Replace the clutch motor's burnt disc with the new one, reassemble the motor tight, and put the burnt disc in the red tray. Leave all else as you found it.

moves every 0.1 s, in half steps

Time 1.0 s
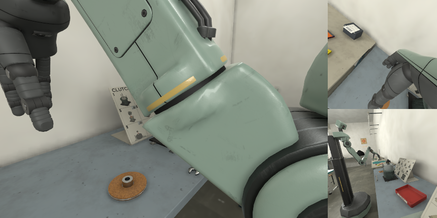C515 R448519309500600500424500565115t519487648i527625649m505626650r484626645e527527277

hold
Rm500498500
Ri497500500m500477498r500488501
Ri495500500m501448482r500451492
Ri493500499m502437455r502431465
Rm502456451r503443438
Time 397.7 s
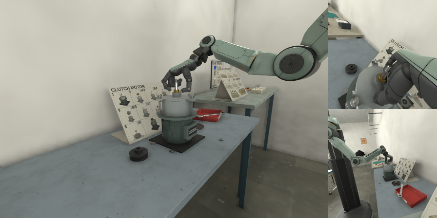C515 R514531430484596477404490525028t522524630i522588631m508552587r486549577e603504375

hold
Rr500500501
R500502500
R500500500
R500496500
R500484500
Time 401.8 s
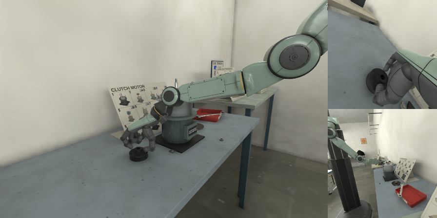C515 R471584393490599502403490522029t522523629i522589631m508552589r486548580e581501355

R500506500
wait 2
Rt500501500i500498500
Rt500504500i501495500
Ri501495500
Rt500505500i501495500
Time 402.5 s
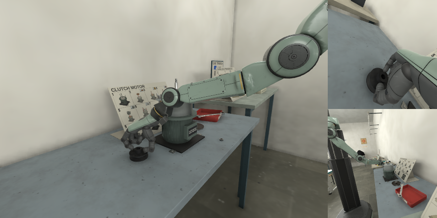C515 R471584393490599502403490522024t522526629i523585631m508552589r486548580e581500355

Ri500495500
Rt500503500i500495500
Rt500503500i500495500
Rt500503500i501495500
Rt500503500i500500499
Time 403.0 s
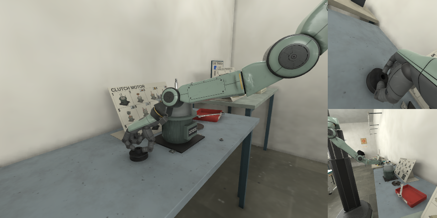C515 R471584393490599502403490522015t522532629i523579631m508552589r486548580e581500355

Rt500501499i500498499
Rt501505497i501493497m500500497r500501497
Rt501508496i502489495m500500496r500500496
Rt501509496m500500496
Rt500511497i502488496m500500496r500500497
Rm500500496r500500497
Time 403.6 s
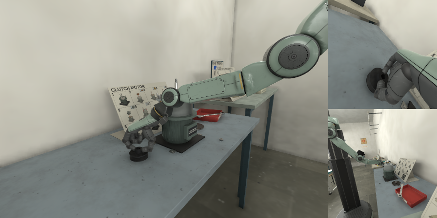C515 R472584393490599502403490522013t523533629i523577631m508552583r486549575e581500355

R500492500t500510496m500500496r500500497
R500484498m500500496r500501497
R500474500i502489495m500500496r500501497
R500464502
R505442505m500501497r500501497
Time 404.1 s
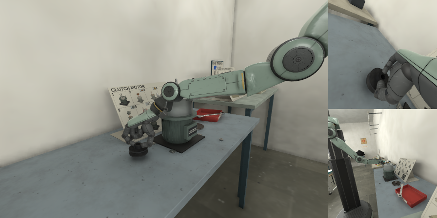C515 R471579393490599502403490522013t523533629i523577631m508553578r486549571e583502354

R511422509
R516402516
R523392521m500501500r500502499
R529388526
R531390528
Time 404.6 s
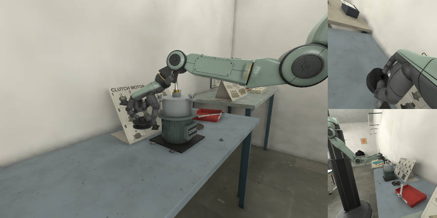C515 R478550398489599503403489522014t523533629i523577631m508554576r486552568e589506354

R534392533
R538394535
R542396538
R543398542
R548400547
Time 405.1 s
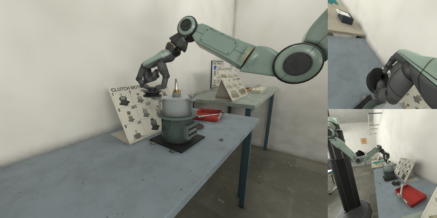C515 R489521409489599503403489522014t523533629i523577631m508554576r486552568e590505360

R554406549
R561416556
R565428561
R567454561
R563478559
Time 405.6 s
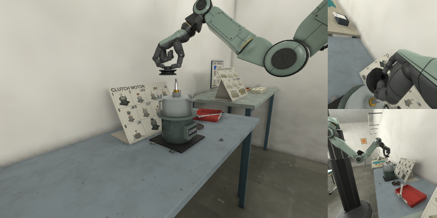C515 R506504424490599503403489522014t523533629i523577631m508554576r486552568e592501371

R551500545
R534510531
R522516519
R513514512
R507508507
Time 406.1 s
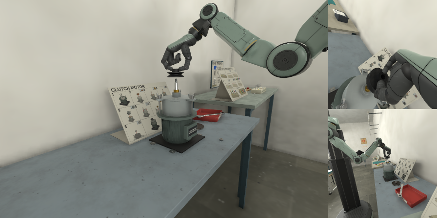C515 R514507431490599502403490522014t523533629i523577631m508554576r486552568e597502374

hold
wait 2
R500498498
R500502500
R500508500
R502514500
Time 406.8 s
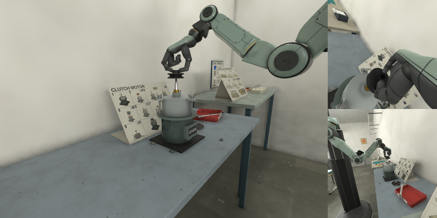C515 R514509431490599502403490522014t523533629i523577631m508554576r486552568e597502374

R502518498
R500518498
R500516500
R500512500
R502510500
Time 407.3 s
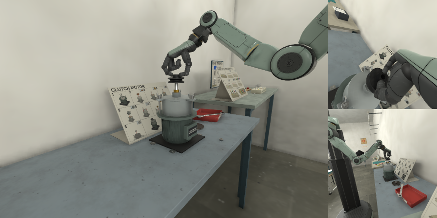C515 R514513431490599502403490522014t523533629i523577631m508554576r486552568e599504373

R500508500
hold
hold
R500498498
hold
